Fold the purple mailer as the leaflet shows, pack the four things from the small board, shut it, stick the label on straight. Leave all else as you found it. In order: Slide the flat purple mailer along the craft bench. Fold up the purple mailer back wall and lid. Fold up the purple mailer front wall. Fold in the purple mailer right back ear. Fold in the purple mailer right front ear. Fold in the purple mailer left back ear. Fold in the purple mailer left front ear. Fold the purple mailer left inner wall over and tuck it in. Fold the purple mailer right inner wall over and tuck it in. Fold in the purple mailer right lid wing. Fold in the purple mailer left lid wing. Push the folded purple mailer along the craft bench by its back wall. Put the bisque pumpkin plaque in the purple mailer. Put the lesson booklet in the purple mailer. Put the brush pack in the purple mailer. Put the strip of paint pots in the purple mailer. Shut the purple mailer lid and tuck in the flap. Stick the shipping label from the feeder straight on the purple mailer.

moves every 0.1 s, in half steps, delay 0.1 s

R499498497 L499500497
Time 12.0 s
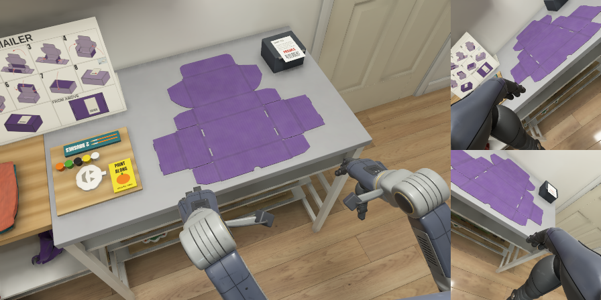C556 R570691349500600500476500597096t515488623i521606624m504606625r487607622l472604602e615693284 L487683328500600500524500403096t515512623i521394624m504394625r487393622l472396602e529683260

B503497501
B511490505
B523481510
B533473514
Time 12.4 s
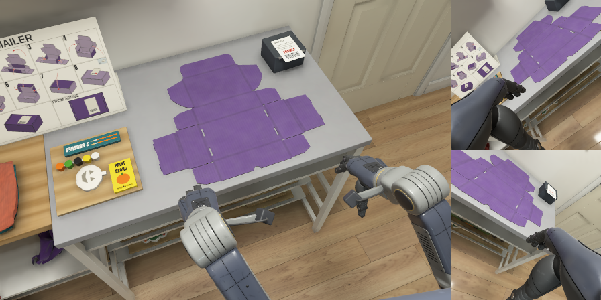C556 R570690352500600500475500597096t515488623i521606624m504606625r487607622l472604602e616693286 L488683329500600500525500403096t515512623i521394624m504394625r487393622l472396602e530683262

B541467517
B545464519
B545463519
B542465518
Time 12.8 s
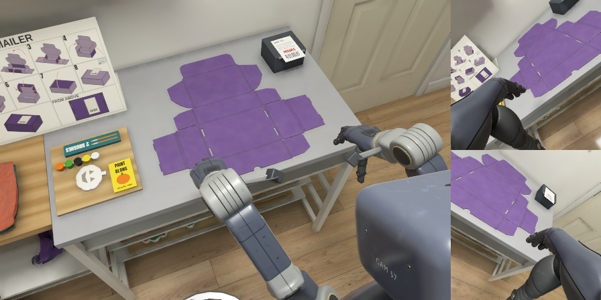C556 R574691376500600500470500595096t515488623i521606624m504606625r487607622l472604602e622693310 L493683349500600499530500405096t515512623i521394624m504394625r487393622l472396602e538683282

B537470516
B529477512
B518485508
B507494503
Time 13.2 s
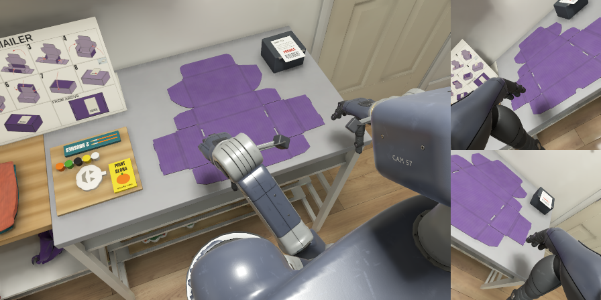C556 R576691395500600499466501594096t515488623i521606624m504606625r487607622l472604602e627693333 L496683365500600499534499406096t515512623i521394624m504394625r487393622l472396602e544683301

hold
hold
hold
hold
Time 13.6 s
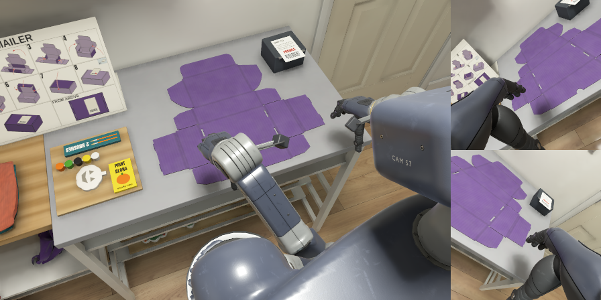C556 R575690394500600500465500594096t515488623i521606624m504606625r487607622l472604602e628693335 L496683364500600500534500406096t515512623i521394624m504394625r487393622l472396602e545683302

hold
hold
hold
hold
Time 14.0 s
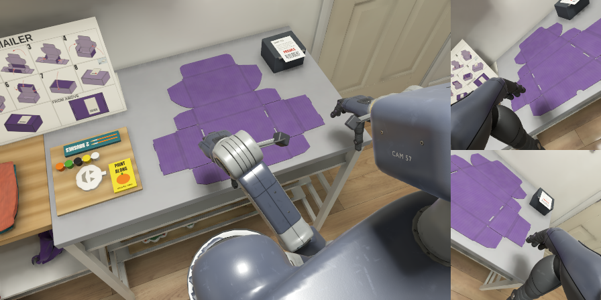C556 R576691396500600500466500594096t515488623i521606624m504606625r487607622l472604602e628693335 L496683365500600499534500406096t515512623i521394624m504394625r487393622l472396602e545683303

hold
hold
R498508499e499508502 L498508499e499508502
R499520497e500522500 L499522497e499522502
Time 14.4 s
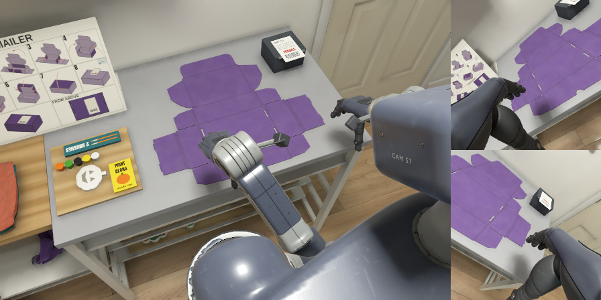C556 R576691395500600500466500594096t515488623i521606624m504606625r487607622l472604602e628693335 L496683365500600500534500406096t515512623i521394624m504394625r487393622l472396602e545683303

R499534497e500536500 L499536497e500536500
R501546498e498544493 L499546497e498544495
R501550498e495546490 L499550497e497548492
R499546497e497544492 L499546497e498546495
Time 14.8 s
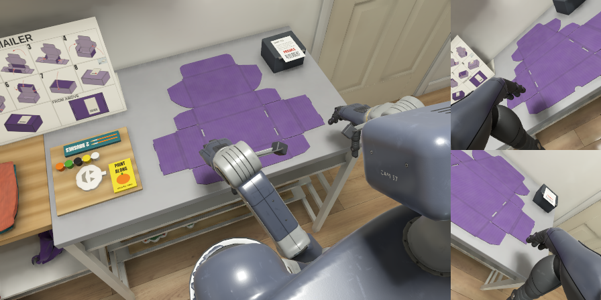C556 R576700396500600500465500594096t515488623i521606624m504606625r487607622l472604602e628700334 L496692365500600500534500406096t515512623i521394624m504394625r487393622l472396602e545690302

R499540497e498542499 L499540497e500540500
R499536497e501540503 L501538498e501538503
R499538497e501540503 L501538498e499540502
R499538497e501540503 L499538497e499540502
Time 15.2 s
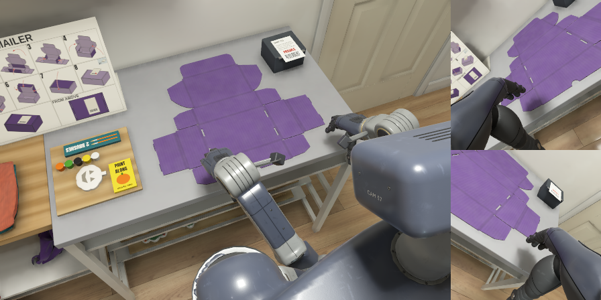C556 R576709396500600500466500594096t515488623i521606624m504606625r487607622l472604602e627710333 L496702365500600500534500406096t515512623i521394624m504394625r487393622l472396602e544700301

R499540497e502540501 L499540497e500540500
R499536497e503538503 L499538497e501538503
R501528498e506534513 L499528497e505532510
R499514497e506522517 L499514497e506520513
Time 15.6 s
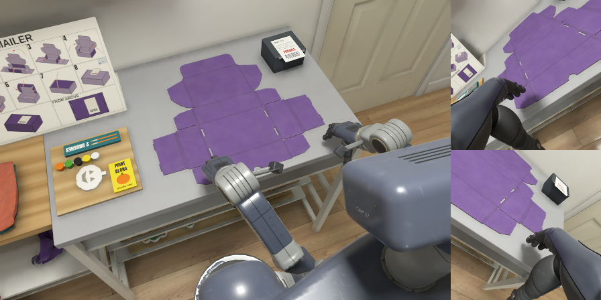C556 R576718395500600500466500594096t515488623i521606624m504606625r487607622l472604602e627718333 L496710365500600500534500406096t515512623i521394624m504394625r487393622l472396602e544709301

hold
hold
hold
hold
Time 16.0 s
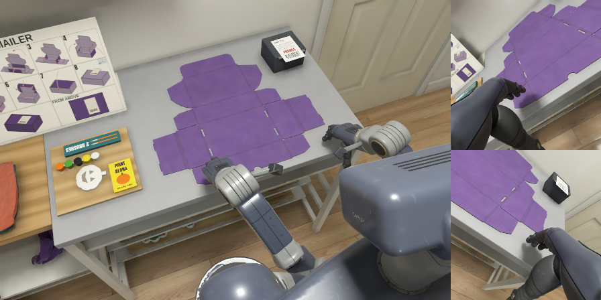C556 R576719395500600500466500594096t515488623i521606624m504606625r487607622l472604602e628721336 L496711365500600500534500406096t515512623i521394624m504394625r487393622l472396602e545711303

hold
Rt509505502i500504498m500501500
Rt540530500i501512494m500511498r500505499l500501499
Rt558560485i504528483m500526493r498515494l497504497
Rt547584465i505535474m500534486r497523488l493512491
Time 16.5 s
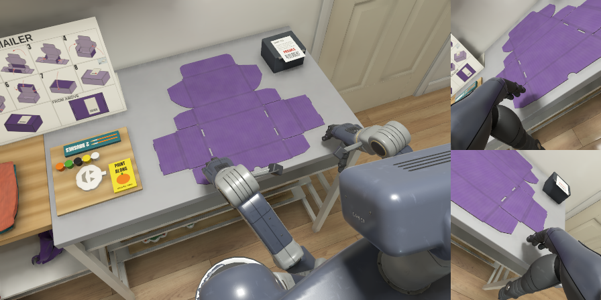C556 R576719395500600500466500594096t529495625i521608623m504609625r487608621l472604602e628721335 L496711365500600500534500406096t515512623i521394624m504394625r487393622l472396602e545711303

Rt506586453i505529476m501530483r496526484l489518485
Rt482559465i502513487m501521484r497517488l491516485
Ri501505494r498514488l495508491
Rt489509495i500501498m500505495r499508492l498503496
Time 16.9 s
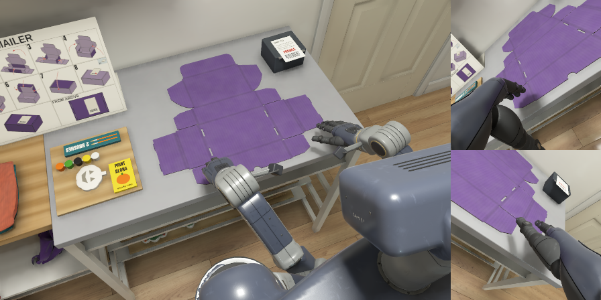C556 R575719395500600500466500594036t568594580i526642599m505648607r483637606l462620590e628721335 L496711365500600500534500406096t515512623i521394624m504394625r487393622l472396602e545711303

Rt495504498
Lt509495502i500496498m500499500
Rt498501500l500500499 Lt540471500i501488494m500489498r500496499l500499499
Rt501499500 Lt558440485i504472483m500473493r498485494l497496497
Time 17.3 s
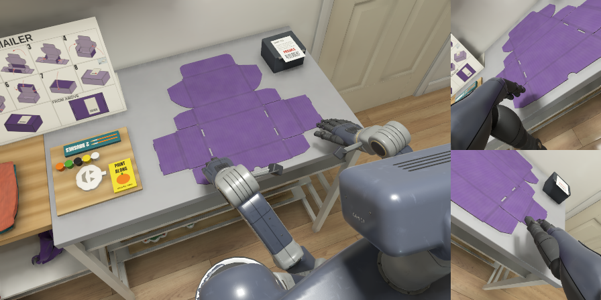C556 R575719395500600500466500594029t556604574i527643597m505653602r482644598l460623586e628721335 L496711365500600500534500406096t521509624i521394624m504393625r487393622l472396602e545711303

Rt501500500 Lt547416465i505465474m500466486r497477489l493488491
Rt499500500 Lt506413453i505472476m500471483r496474484l489482485
Rt499501500 Lt482440465i502487487l491484485
Li501495494m500491492r498490492l495492491
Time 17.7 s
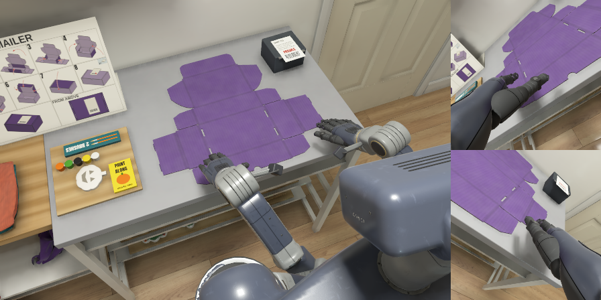C556 R575719395500600500466500594029t556603575i527643597m505653602r482645598l460622585e628721335 L496711365500600500534500406040t575414583i526361602m504355610r484366608l464383592e545711303

Lt487491496i501497496m501495496r499491491l498497496
Lt494497499m501496497
L501498498m500497497
L499494502503500499500r500499499l500500499
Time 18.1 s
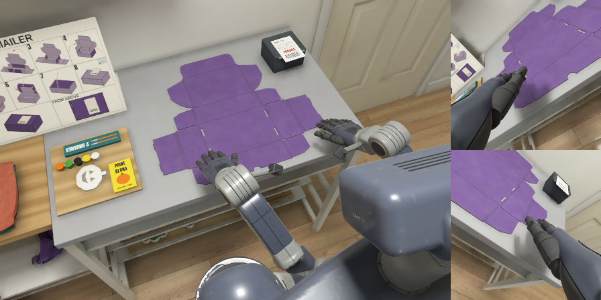C556 R575719395500600500466500594029t556604575i527643597m505653602r482645598l460622585e628721335 L496711365500600500534500406027t556396575i527360601m505348604r482355598l460377586e545711303

L499488508505500498500i500497496e495500509
L498482516510500497500e490500513
L498476523511500498500e488500519
L499468530514500497500e486500525
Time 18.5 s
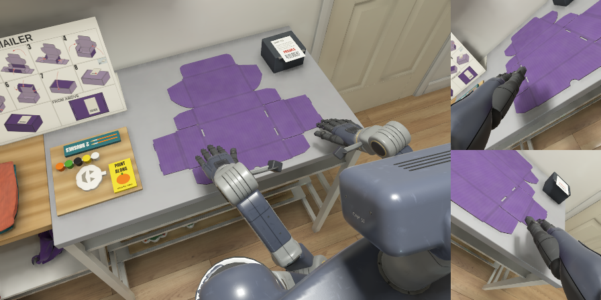C556 R575719395500600500466500594029t556604575i527643597m505653602r482645598l460622585e628721335 L496709367501600503534503406028t555396575i527360601m504347602r482355598l460378585e544711304

L498462533517500496500e480500529
L496456537519500495500e477500532
L496448539521500495500e472498534
L495442541522502498500e466498538
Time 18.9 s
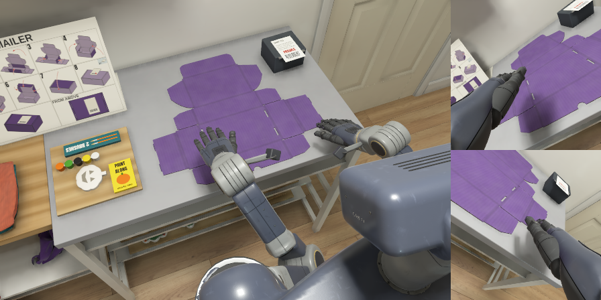C556 R576719395500600500466500594029t556604575i527643597m505653602r482645598l460623585e628721335 L496699377504598517535515407028t555396575i526360601m504347602r482355598l460377585e540710311

L495438541524502499500e457498539
L495434541525504497500e454498540
L494432538524504499500e448496540
L493432536523504501500e440498539
